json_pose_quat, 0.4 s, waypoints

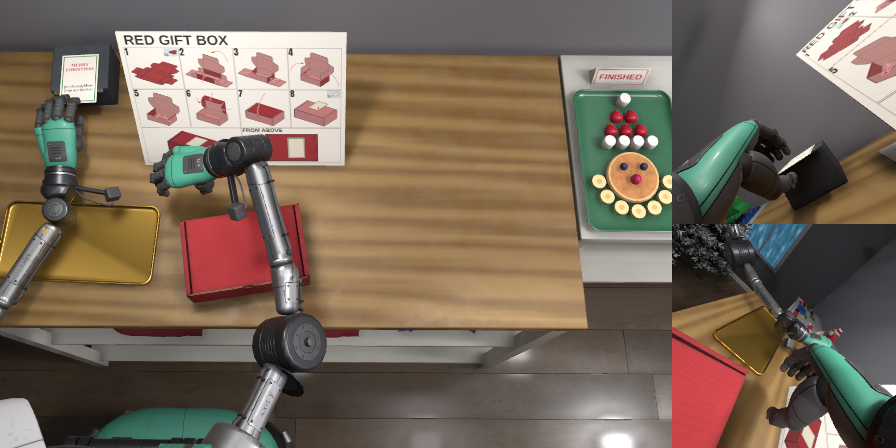R 603 -119 973, 7 21 -97, -7 98 21, 56, tips 15 11 125, 21 82 126, 4 82 125, -13 83 121, -27 85 109. L 781 123 945, 86 6 -50, -50 -3 -87, 26, tips 15 -26 124, 21 -67 125, 4 -67 126, -12 -68 121, -28 -70 109. Base. Camera 148 -409 2164, 31 0 -95, 1 -100 0
{"right": {"position": [0.603, -0.119, 0.973], "rotation": [0.041, -0.033, 0.993, 0.106], "gripper": 0.056, "thumb": [0.015, 0.011, 0.125], "index": [0.021, 0.082, 0.126], "middle": [0.004, 0.082, 0.125], "ring": [-0.013, 0.083, 0.121], "little": [-0.027, 0.085, 0.109]}, "left": {"position": [0.781, 0.123, 0.945], "rotation": [0.368, -0.633, 0.590, -0.340], "gripper": 0.026, "thumb": [0.015, -0.026, 0.124], "index": [0.021, -0.067, 0.125], "middle": [0.004, -0.067, 0.126], "ring": [-0.012, -0.068, 0.121], "little": [-0.028, -0.070, 0.109]}, "base": [0.000, 0.000, 0.000]}

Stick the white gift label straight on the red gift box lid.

{"right": {"middle": [0.004, 0.083, 0.125], "little": [-0.028, 0.085, 0.109]}, "left": {"position": [0.811, 0.125, 0.939], "rotation": [0.367, -0.633, 0.590, -0.340], "thumb": [0.015, -0.026, 0.125], "index": [0.021, -0.067, 0.126]}}
